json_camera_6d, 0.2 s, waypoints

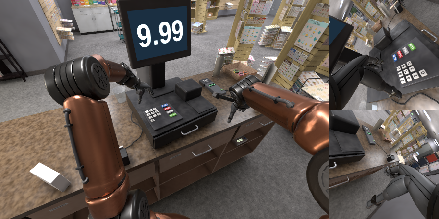R 299 21 610, 0 74 68, 65 -51 56, 81, tips 13 -10 103, 18 89 104, 3 90 105, -11 90 102. L -102 -63 774, -1 73 68, -65 51 -56, 81, tips 13 10 103, 18 -89 104, 3 -90 106, -11 -89 102. Camera 749, 0 -74 -68
{"right": {"position": [0.299, 0.021, 0.610], "rotation": [-0.760, -0.440, 0.478, 0.650, -0.515, 0.560], "gripper": 0.081, "thumb": [0.013, -0.010, 0.103], "index": [0.018, 0.089, 0.104], "middle": [0.003, 0.090, 0.105], "ring": [-0.011, 0.090, 0.102]}, "left": {"position": [-0.102, -0.063, 0.774], "rotation": [0.760, 0.447, -0.472, -0.650, 0.512, -0.561], "gripper": 0.081, "thumb": [0.013, 0.010, 0.103], "index": [0.018, -0.089, 0.104], "middle": [0.003, -0.090, 0.106], "ring": [-0.011, -0.089, 0.102]}}

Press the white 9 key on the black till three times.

{"done": true}
